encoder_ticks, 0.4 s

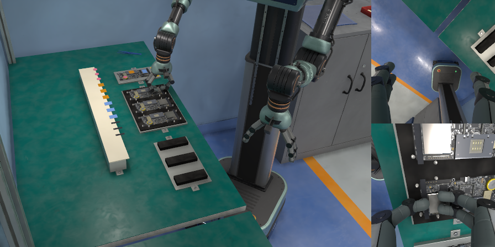R joints -44 31 109 18 -59 54, 190 -383 10, 9 -8 -99, 76 -64 12, 11, tips 0 -14 129, 12 15 131, -12 14 131. L joints 21 -4 93 -4 -113 90, 514 216 202, 0 0 -100, 0 -100 0, 126, tips 0 75 145, 12 -74 147, -12 -74 147. Torso joints 904. Base. Camera 1459 432 1004, -70 -37 -61, -49 87 4
1547,2402,3293,2253,1377,2666,11,0,-14,129,12,15,131,-12,14,131,2285,2006,3101,2005,757,3070,126,0,75,145,12,-74,147,-12,-74,147,904,0,0,2048

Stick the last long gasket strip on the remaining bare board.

1624,2403,3305,2288,1293,2511,14,0,-17,131,12,14,131,-12,14,131,2286,2007,3100,2006,757,3070,126,0,75,145,12,-74,147,-12,-74,147,904,0,0,2048
